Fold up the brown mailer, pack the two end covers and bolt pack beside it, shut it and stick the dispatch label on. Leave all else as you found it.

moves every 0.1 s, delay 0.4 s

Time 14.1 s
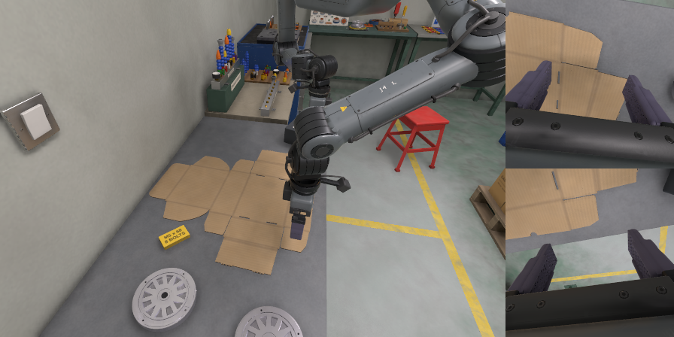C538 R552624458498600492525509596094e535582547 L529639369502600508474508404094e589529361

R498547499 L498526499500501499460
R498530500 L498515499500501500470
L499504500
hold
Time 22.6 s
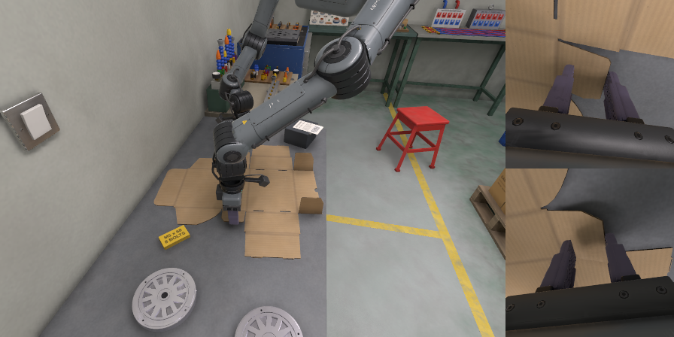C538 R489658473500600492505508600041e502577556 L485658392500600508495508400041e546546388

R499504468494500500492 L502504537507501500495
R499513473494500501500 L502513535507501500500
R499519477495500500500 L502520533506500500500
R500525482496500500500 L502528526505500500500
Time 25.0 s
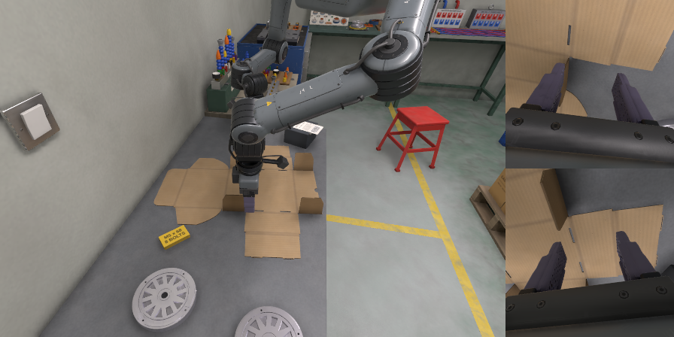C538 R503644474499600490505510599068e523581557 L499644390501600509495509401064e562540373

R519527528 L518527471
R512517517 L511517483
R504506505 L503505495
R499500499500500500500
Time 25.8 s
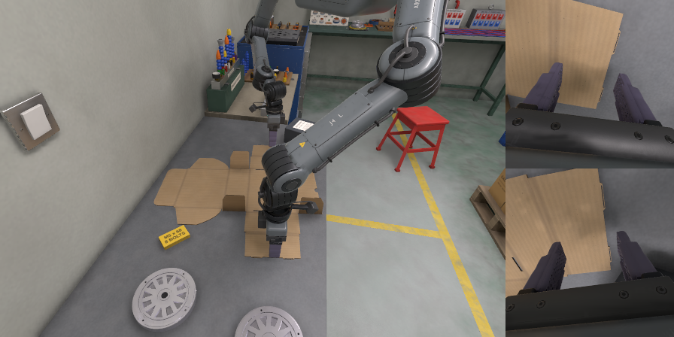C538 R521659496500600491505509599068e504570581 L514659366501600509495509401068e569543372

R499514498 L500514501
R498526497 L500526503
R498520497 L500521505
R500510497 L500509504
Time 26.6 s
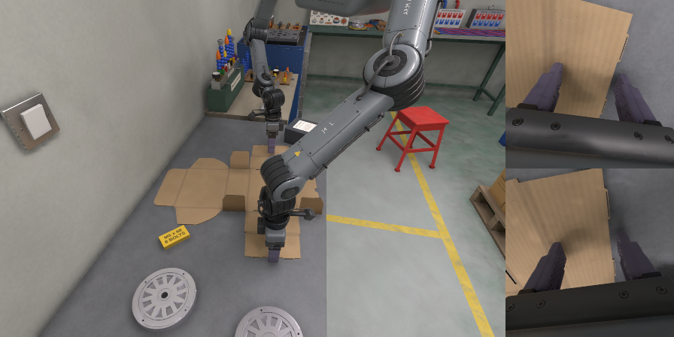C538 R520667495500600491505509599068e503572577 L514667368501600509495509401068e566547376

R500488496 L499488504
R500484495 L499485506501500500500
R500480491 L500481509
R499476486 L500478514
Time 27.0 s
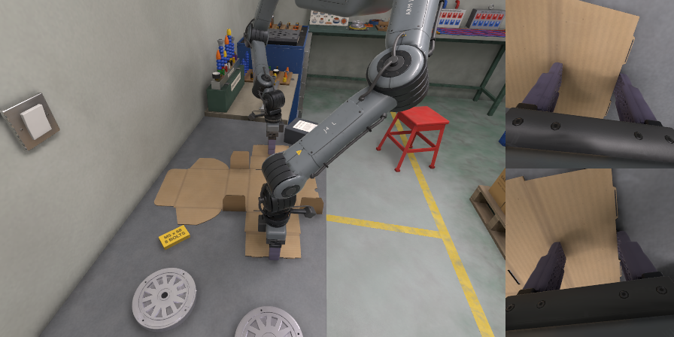C538 R520666493500600492505508600068e504573575 L514666369501600508495508400069e567547376

R499474477 L500475522e511488490
R499474470 L501475530e510490491
R498479462498500500500 L501481537e508496495
R498487458 L501489542
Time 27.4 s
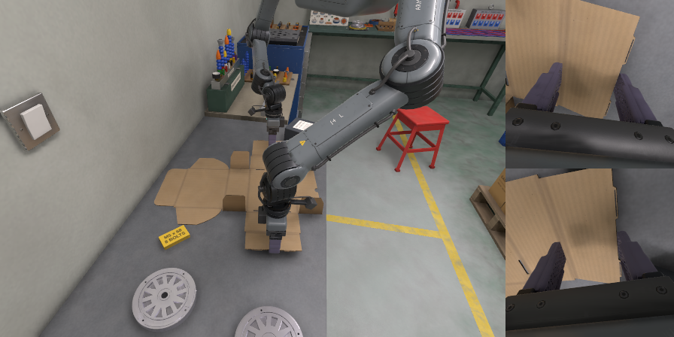C538 R520659491500600493505507600069e506573577 L514659371501600507495507400069e571544372

R498497459 L501498542
R498504467 L501505535
R499504494 L500505513
R500502519 L499503489
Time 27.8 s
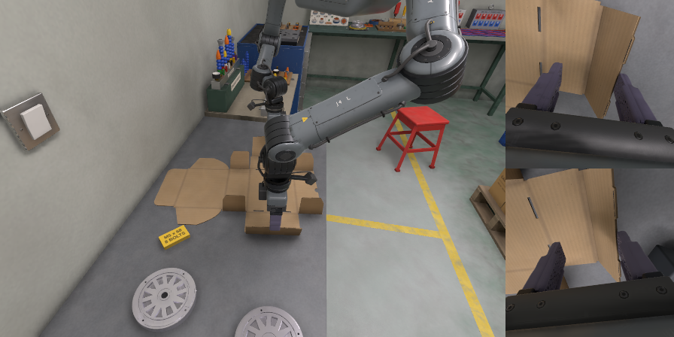C538 R519648479500600494504506600069e518578568 L515648383501600506496506400069e576539368

R501504533 L499505473
R501505536499501500526 L499506468502501500526
R501494525500508499500 L502494476500506501500
R500480510502516499500 L507480486497511501500
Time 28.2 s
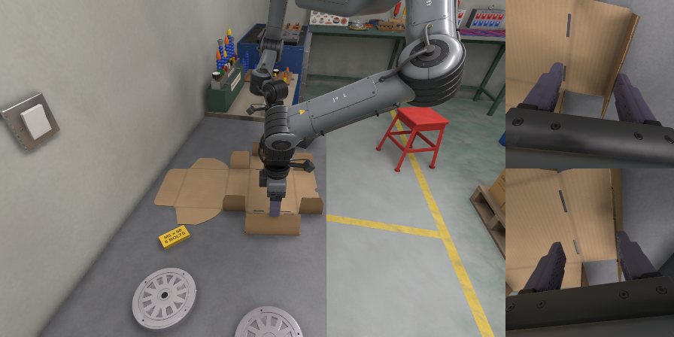C538 R519647470500600492505508600067e520581557 L515647391501600507495507400068e576541369

R501482492502524498500 L515481496496519502500
R500492481500531498500 L519490508497526503500
R497496477500534499500 L519496516497528503500e516490494
R497496476500534498500 L519497517497528503500
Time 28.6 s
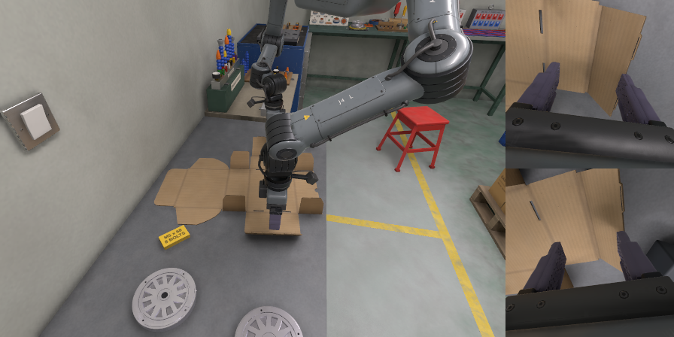C538 R519645482500600493514507599069e522579569 L515646380500600507489506401082e577539367

R500496474499533498500 L519496514498528503500
R500497475499533498500 L521496515498528502500
R498497476499534498500 L520496516497528502500
R499497476499534498500 L519496516497528503500
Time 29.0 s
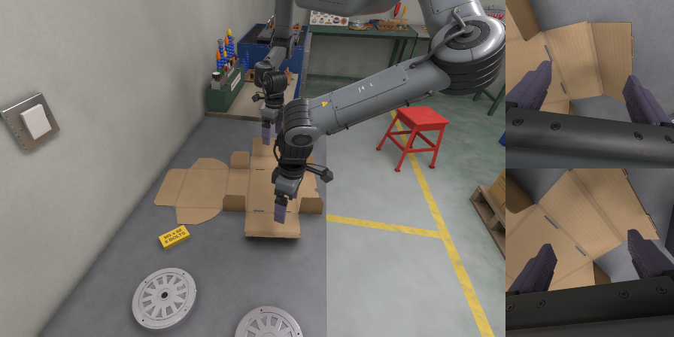C538 R519642474500600494557505582094e532580563 L523641384497600501452500412094e585533363

R499498474499533498500 L520496516498528503500
R499503473499532498500 L520496515498528503500
R499517471499525498500 L519496515498528503500
R499532470499517499500 L519498516498528502500
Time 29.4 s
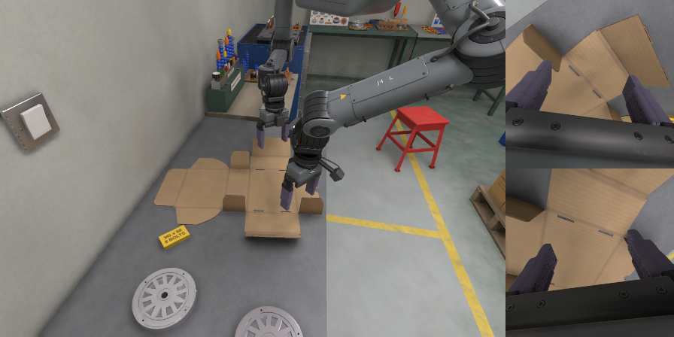C538 R518640462500600493591503542094e531581555 L532639390493600499419494441094e592530362

R499541472499509500500 L517507514498524502500e508497500
R499541478 L513514511498519502500
R499525488 L507510506499511501500
R500508497 L503504502500504500500
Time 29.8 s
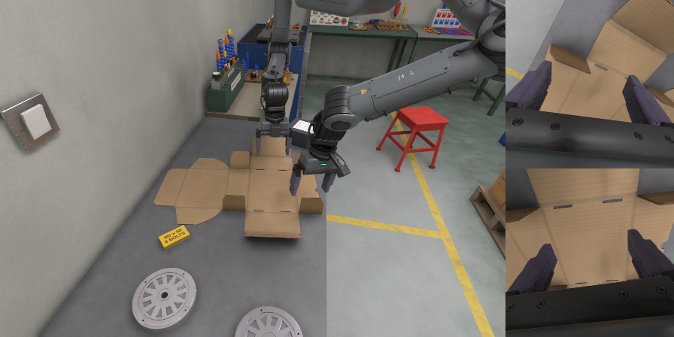C538 R518645450500600492600500500094e528582546 L541637397489599500402489481094e601527361

R500501500
hold
R500502500 L500502500
R501511500 L499513500
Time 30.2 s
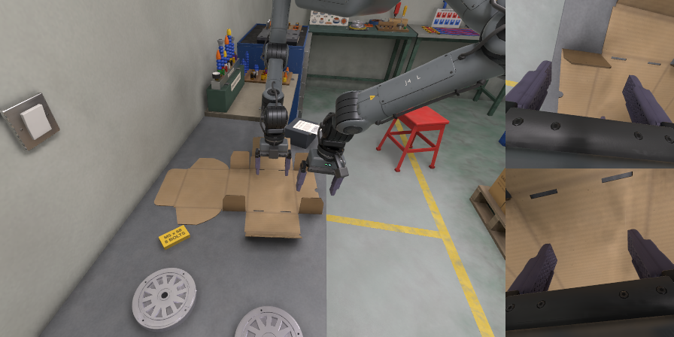C538 R517659442499600491600500494094e523581534 L546641401487599500401487505094e603526361

R501520500 L499524500
R500521500 L499527500
R500516499 L499525499
R500512499 L499519500
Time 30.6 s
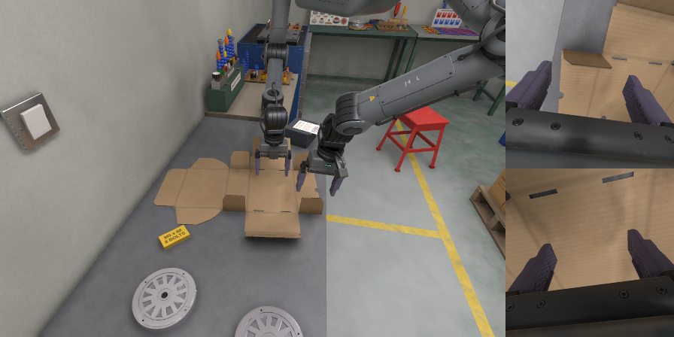C538 R517660442499600491600500495094e523581534 L546643401487599501401487505094e603527361

R500512500 L498512500
L496505499
L492499499
R500512500 L491495499500500501500
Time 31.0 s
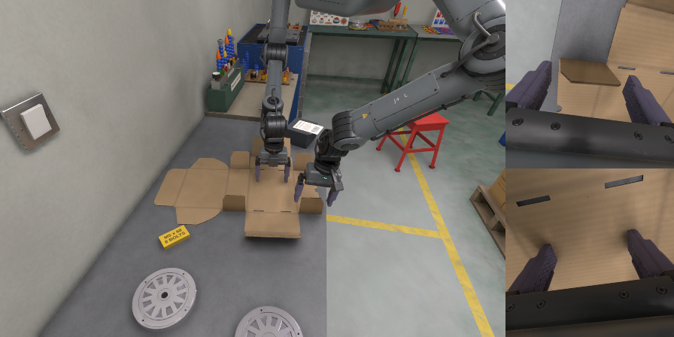C538 R518667442500600491600500495093e523580531 L546654401487599501401487505094e600533363

L493492499
L490488499500500502500
L487486500500500503500
R500512500 L483485500500500504500
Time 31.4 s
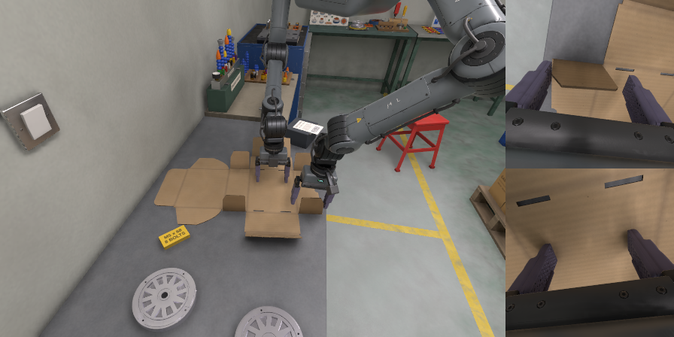C538 R518667442500600492600500495093e523580530 L543656401487599501401487505094e597535364

L478484501500500504500
L473484501500500505500
L470487502500500505500
L469491502500500505500e486501500
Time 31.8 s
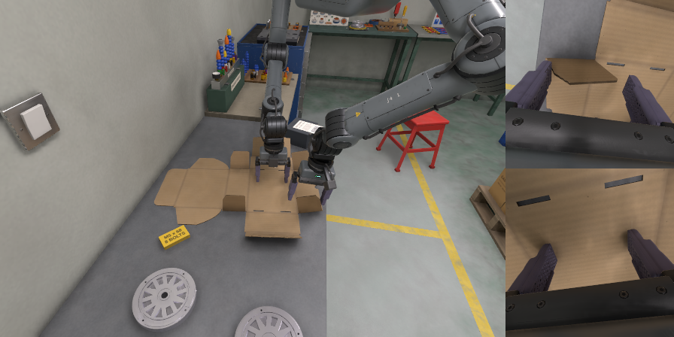C538 R518667442500600493600500495093e523580530 L540651402485599501401485505094e597534364

L468496503500500506500e485503501
L470501503501500506500
L473506503501500505500
L477510503501500505500
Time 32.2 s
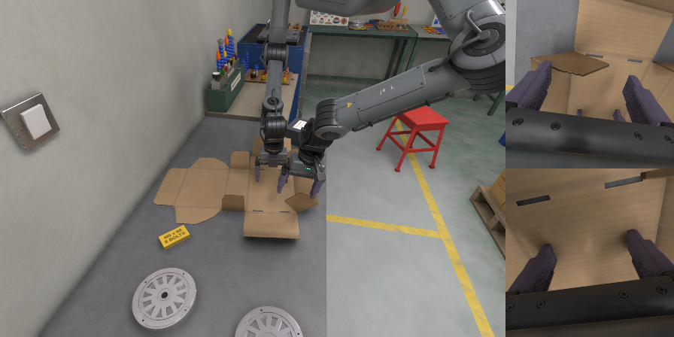C538 R517667442500600492600500495093e523580530 L530645402481598501402481505094e594533363

L482511503
L491511503501500503500
R500508501 L498509503
R500487501 L501508502
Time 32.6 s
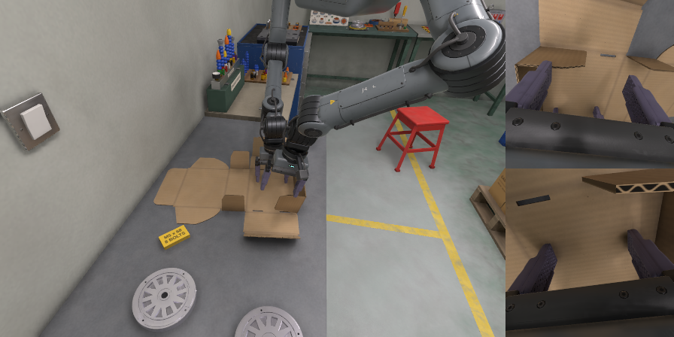C538 R517667442500600493600500495093e523580530 L518644403476597501403476506094e587534364

R501462501
R504446500
R509447501
R526462500
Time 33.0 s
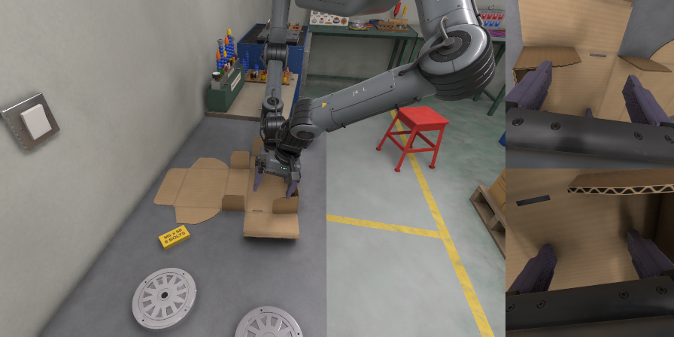C538 R517667442500600492600500495094e523580530 L513646404475597501403475506093e584537365

R540482500
R531513500
R511541501
R497550502
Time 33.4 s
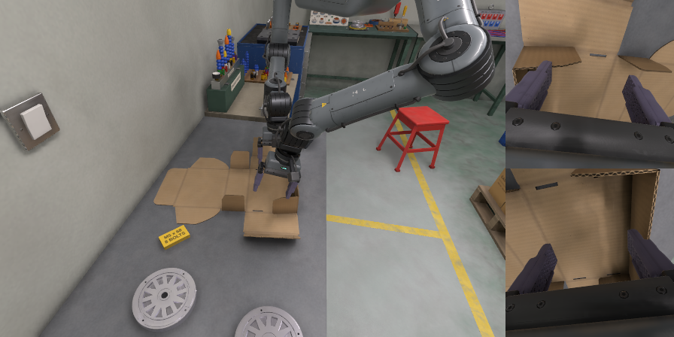C538 R521645441499600491600500495094e525581536 L513646404475597501403475506094e583537365

R492547502
R492535502
R496522501
R499514501
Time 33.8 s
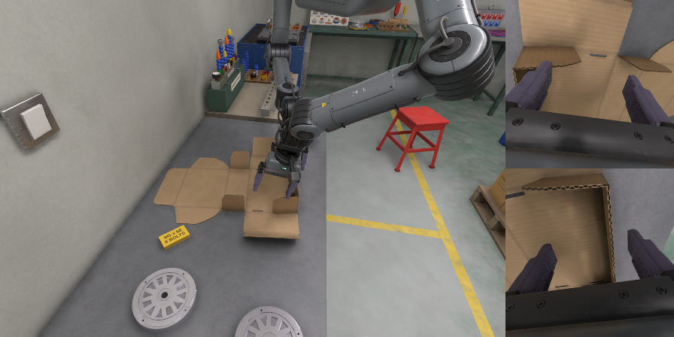C538 R530657441499600491600500495094e525581534 L513646404475597501403475505094e583537365

R500511502 L499505502
R500512502 L490493502500500498500
L479482502500500494500
L466483500500499490500
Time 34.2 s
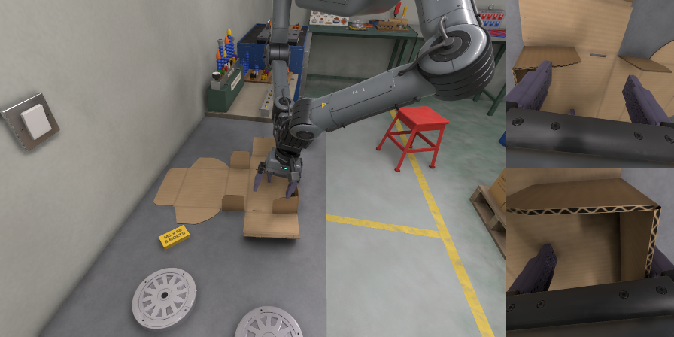C538 R528667441499600491600501495093e524580531 L513646404475597501403475505094e583537365

L462493498500499485500
L458499499499500483500e428500529
L460502499499500483500
L468511499499500486500
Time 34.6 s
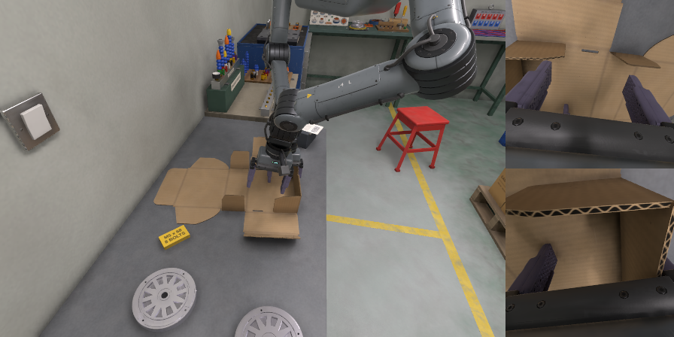C538 R528667441497600492600502494093e524580530 L507641404482598501402482506094e577536366

L478522499499500489500
L490533499
L499537499
L508525497
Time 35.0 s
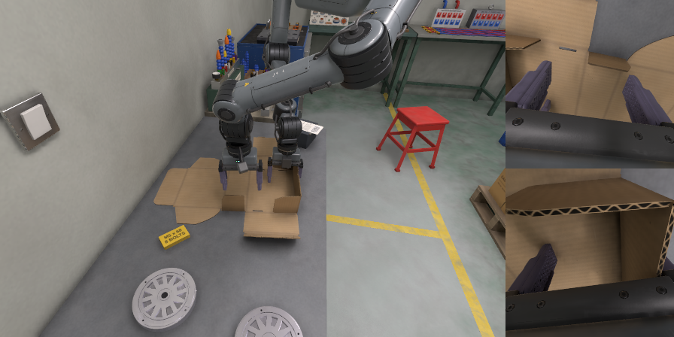C538 R528667441497600492600502494093e524580530 L489641404507600500400507505094e548537378

L509507497500500500500
L511498497
L512494498499500498500
L514491499
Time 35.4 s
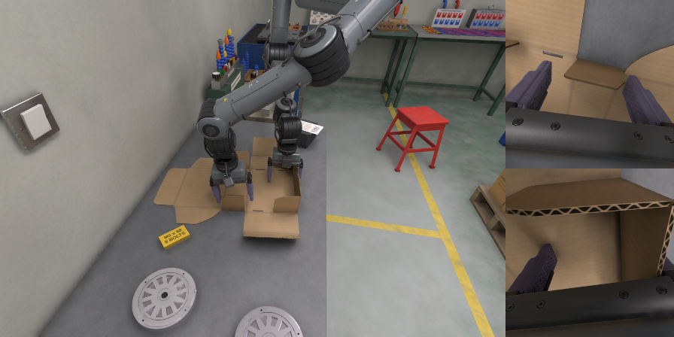C538 R528667441497600492600502494093e524580530 L486655404514599499401514505094e535542396

L516489499500499497500
L520487498500499496500
L523486499500500495500
L528488499500500495500
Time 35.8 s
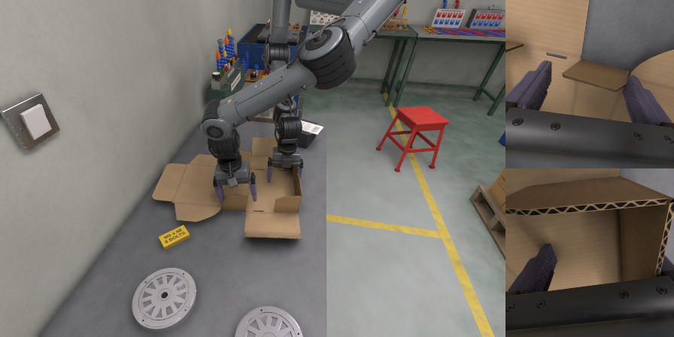C538 R528667441497600492600502494093e524580530 L489653404514599499401514506094e537543393

L531491499500500495500
L533494499500500494500e511494487
L534498500500500494500e508491488
L535504500500499494500e506493491
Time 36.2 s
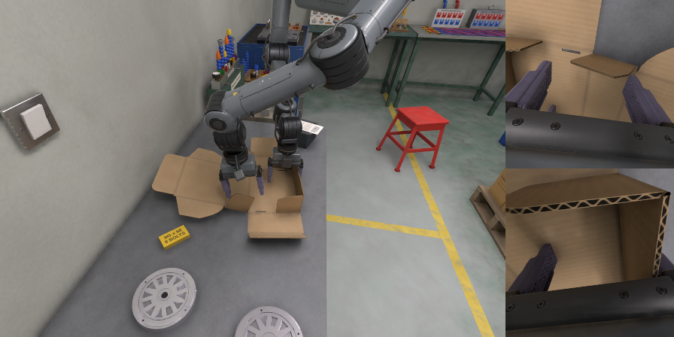C538 R528667441497600492600502495093e524580530 L495647404517599499402517505094e541540387

L535508500500499493500e505496494
L532512500500500493500e504502498
L528516501501500495500e506507500
L519519502502500502500e517508494
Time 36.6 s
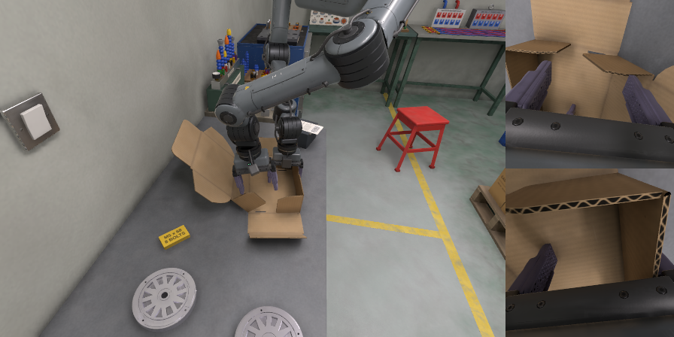C538 R528667441497600492600502495093e524580530 L506643404520598498402521505094e547537380

L512520502502500510500e530510489
L507520502502500513500e535509489
L504519502502499513500
L502515502502499507500
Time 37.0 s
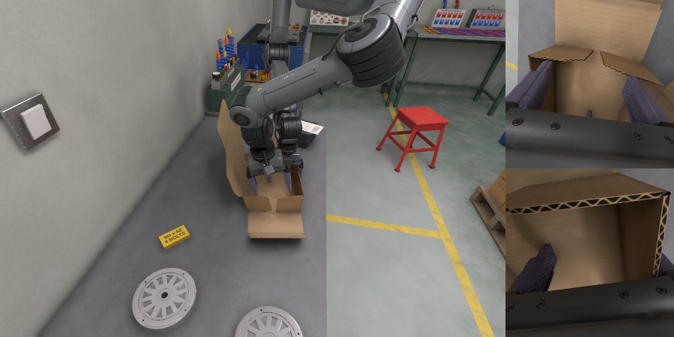C538 R528667441497600492600502495093e524580530 L516644403521598498402522505092e551535376

L502512502
hold
hold
R500488502
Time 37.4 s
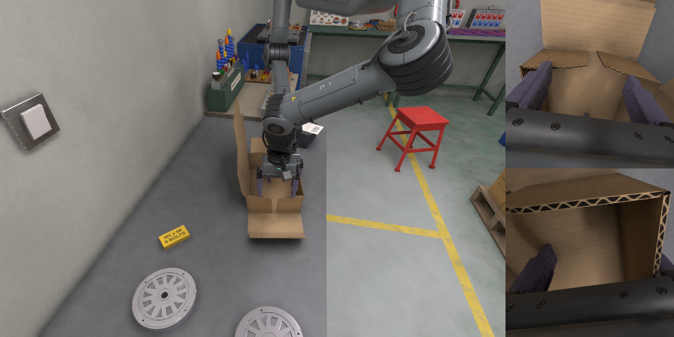C538 R528667441497600492600502495093e524580530 L518648403498600499400498505093e568536368

R500465502
R500450502499500498500
R500448505500501499460
R498455515499508500460
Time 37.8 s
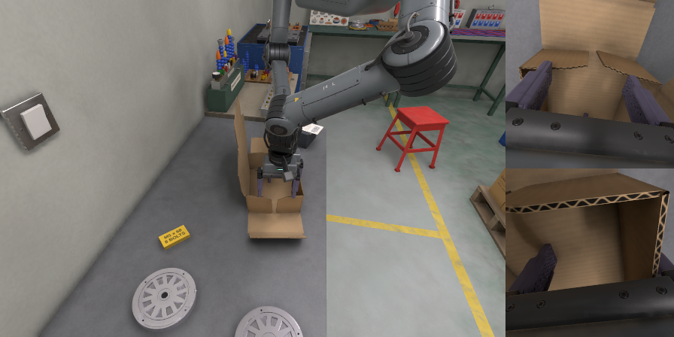C538 R528667441497600492600502495094e524580530 L518648403498600499400498505093e569536368

R495465528497515502460
R492476542497522503500
R490484550496527503460
R491490551495531504460
